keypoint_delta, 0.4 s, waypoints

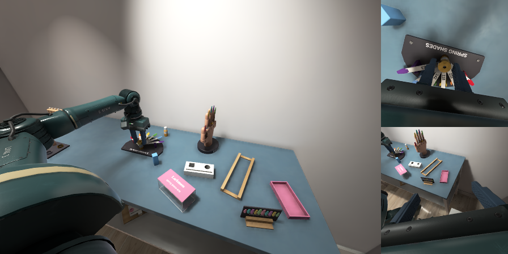R 378 92 -43, -13 56 82, 97 -12 23, 110. L -236 392 529, 0 100 1, -96 0 27, 35. Base. Head 35 31. Camera 447, 0 51 86, 100 0 0

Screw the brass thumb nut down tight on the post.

L500496500491500503508500497 B500500500
